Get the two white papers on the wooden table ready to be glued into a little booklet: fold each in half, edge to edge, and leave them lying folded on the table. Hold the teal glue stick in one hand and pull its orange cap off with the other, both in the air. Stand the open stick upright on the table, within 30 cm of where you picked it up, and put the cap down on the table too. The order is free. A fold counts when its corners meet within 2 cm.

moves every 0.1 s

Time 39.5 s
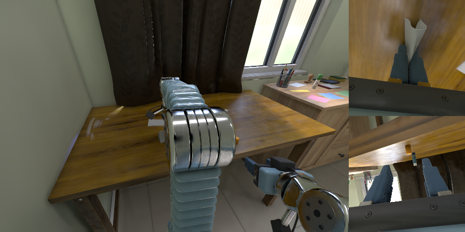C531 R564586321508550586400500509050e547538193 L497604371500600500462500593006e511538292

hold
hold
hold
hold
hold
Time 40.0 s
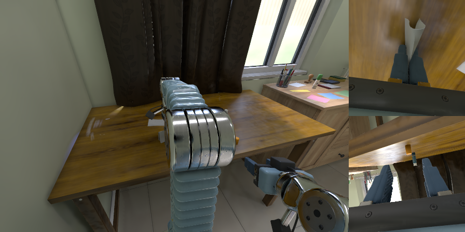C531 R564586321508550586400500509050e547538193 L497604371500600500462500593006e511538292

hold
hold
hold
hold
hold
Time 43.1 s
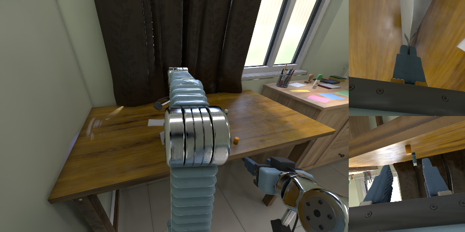C531 R564586321508550586400500509050e547538193 L505596374500600500462500593002e510538294

L500498499500500500540
L499499499500500500540
L499499499500500500530
hold
hold
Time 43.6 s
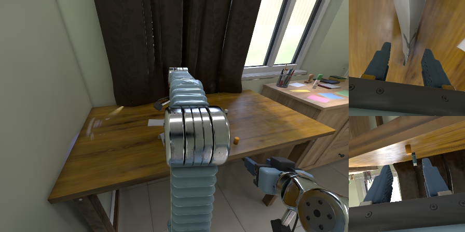C531 R564586321508550586400500509050e547538193 L505596374500600500462500593052e510538294

L495498497
L486498494e504499497
L477498490
L473498489
L473499489
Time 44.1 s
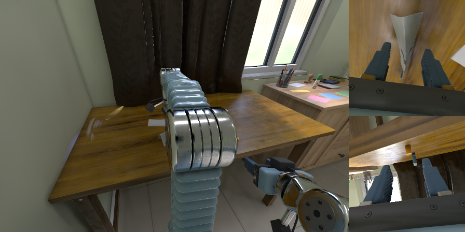C531 R564586321508550586400500509050e547538193 L497596371500600500462500593052e511538292

L473499489
L478498490
L486498493
L495498497
hold
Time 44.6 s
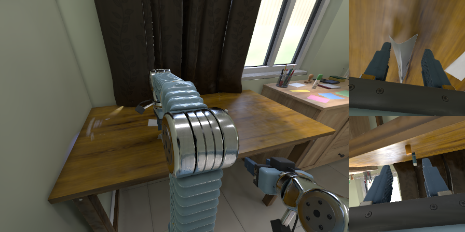C531 R564586321508550586400500509050e547538193 L489596368500600500462500593052e511538290

hold
L500499499500500500460
L500499499500500500460
L500498499500500500460
L500498499500500500471
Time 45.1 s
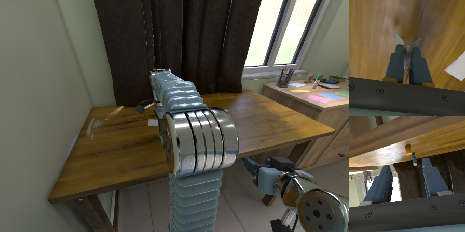C531 R564586321508550586400500509050e547538193 L490596368500600500462500593008e511538290

hold
hold
hold
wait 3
L500496499508500503500
L500494498515500506500e515499469
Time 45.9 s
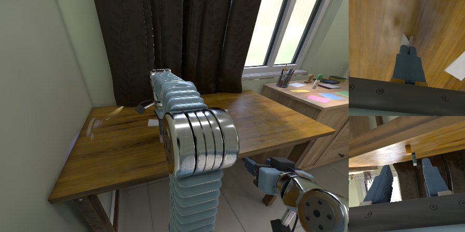C532 R564586321508550586400500509050e547538193 L490596368499600502462498593002e511538289

L501493495520500508500e520500458
L501495494521500508500e521502455
L501497494521500508500
L502499493521500508500
L502501492520500508500
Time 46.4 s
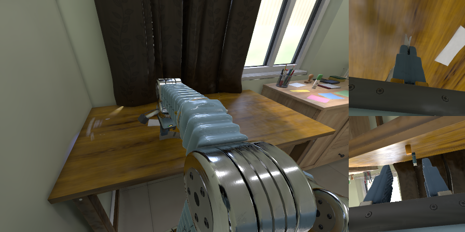C531 R564586321508550586400500509050e547538194 L490595366486593534465463586002e520539269

L503502492520500508500
L503504491520500508500
L503505491519500507500e519516462
L502503493514500505500
hold
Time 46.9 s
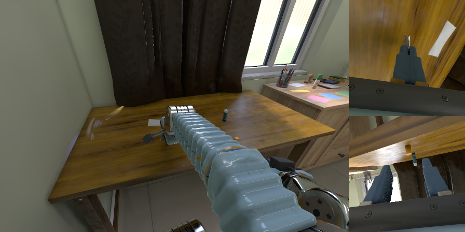C531 R564586321508550586400500509050e547538194 L492597363475576560471435570002e528545251

hold
hold
L499499499500500500530
hold
hold
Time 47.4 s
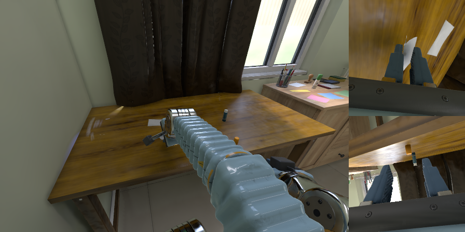C531 R564586321508550586400500509050e547538194 L492597362475575561472434570024e529545250

hold
hold
hold
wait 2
L501498495496500498500
L504499487489500495500
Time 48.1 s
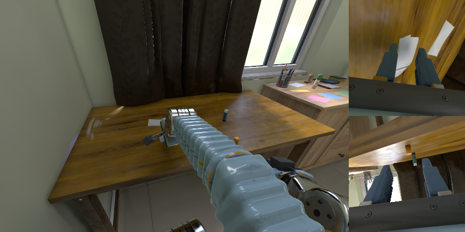C531 R564586321508550586400500509050e547538194 L492597362475576560471435571032e528545250

L505499484483500493500
L503499488480500492500
L500498494479500492500e487487532
L498497497479500492500e486487537
L498495497479500492500
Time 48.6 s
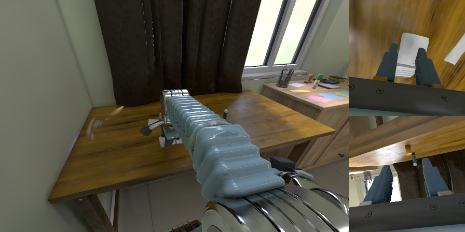C531 R564586321508550586400500509050e547538194 L493597358486593534465463586032e523541260

L498495498479500492500
L498495498480500492500
L497495498480500492500
L498495497484500493500
L498496498491500496500
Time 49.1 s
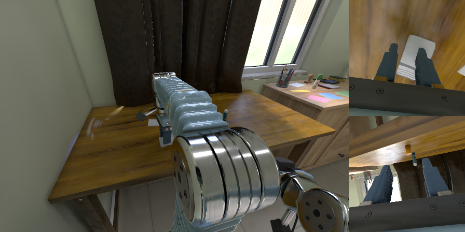C531 R564586321508550586400500509050e547538194 L492595357499600503462497593032e515537278

hold
L500498499
hold
hold
hold
L497509501500507500468e500500504
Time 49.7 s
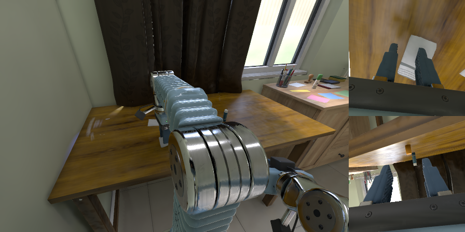C531 R564586321508550586400500509050e547538194 L492595357500600501463499593032e514537279

L494519503500513500500
L494524503500511500500
L497521501500506500500
L499517499
L500513499
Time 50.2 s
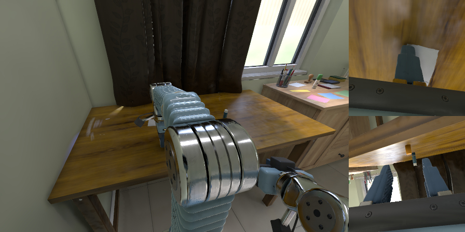C531 R564586321508550586400500509050e547538194 L491605358500600500475500597000e512537281

L499508499
hold
L499492499
L503483500
L519483504e504500500
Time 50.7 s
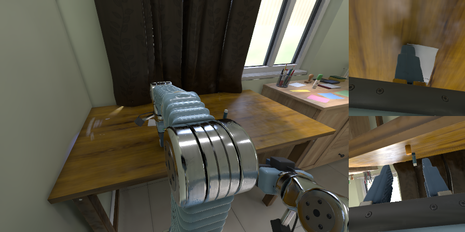C531 R564586321508550586400500509050e547538194 L492603358500600500475500597000e512537281

L537491508e506500503
L549499512e505500506
L549502512e502500508
L534509508e501500507
L516514503
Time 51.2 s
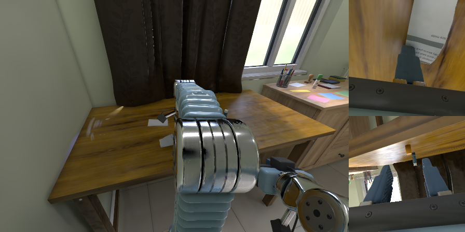C531 R564586321508550586400500509050e547538193 L510604363499600500475500597000e514537283

L502513500
L499505498
L499494499
L498487498
L488486496
